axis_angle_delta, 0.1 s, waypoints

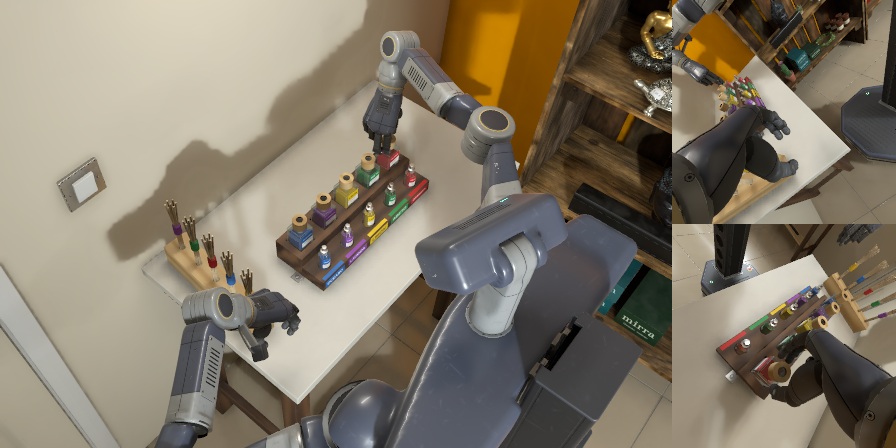R 541 -460 140, 6 -21 -98, -28 93 -22, 42, tips 15 18 124, 24 75 126, 6 75 125, -10 40 66, -22 39 59. L 384 99 143, 0 0 -100, 17 98 0, 41, tips 15 -19 124, 24 -75 125, 6 -75 125, -10 -41 66, -21 -39 60. Base. Camera -114 533 1382, 38 -46 -80, -76 -65 1

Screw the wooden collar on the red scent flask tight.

right position: 0.0 -0.1 0.0; rotation: -0.03 0.03 1.00 2.7; gripper: 4.3; thumb: 0.0 0.1 0.0; index: 0.0 -0.1 0.0; middle: 0.0 0.0 0.0; ring: 0.0 0.0 0.0; little: 0.0 0.0 -0.1
left position: 0.0 0.0 0.0; rotation: 0.21 -0.11 -0.97 0.6; gripper: 4.1; thumb: 0.0 0.0 0.0; index: -0.1 0.1 0.0; middle: 0.0 0.1 0.0; ring: 0.0 0.0 0.0; little: 0.0 0.0 0.0
base: 0.0 0.0 0.0
